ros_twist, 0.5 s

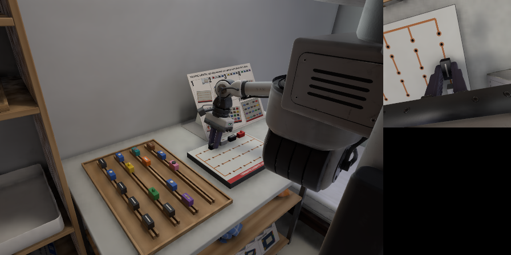R 676 -228 42, 1 20 -98, 100 -1 0, 17. Base. Camera 96 345 522, 70 -56 -45, -61 -79 2

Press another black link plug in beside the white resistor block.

twist: {linear: {x: 0.000, y: 0.000, z: 0.002}, angular: {x: 0.00, y: 0.00, z: 0.00}}
gripper: {position: 0.029}
cmd_vel: {linear: {x: 0.000, y: 0.000}, angular: {z: 0.000}}
